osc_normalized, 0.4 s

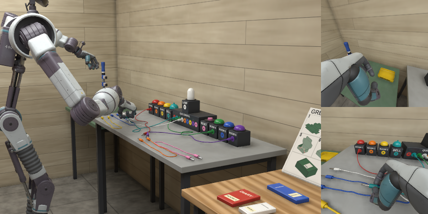R 618 5 21, 3 48 -88, 99 -11 -3, 0, tips 25 44 133, 27 71 135, 9 54 83. L 586 526 303, 31 -35 -88, -76 -65 0, 10, tips 25 -36 133, 26 -80 136, 8 -54 93. Base. Camera -348 -2400 553, 44 88 -17, 89 -45 -1

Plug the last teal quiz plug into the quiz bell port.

[0.007, -0.002, 0.349, -0.006, -0.026, 0.010, 1.00, 0.000, -0.013, 0.006, 0.000, 0.019, 0.006, -0.001, 0.007, -0.019, 0.000, 0.000, 0.000, 0.000, 0.000, 0.000, 0.83, 0.000, 0.000, 0.000, 0.000, 0.000, 0.000, 0.000, 0.000, 0.000, 0.000, 0.000, 0.000]
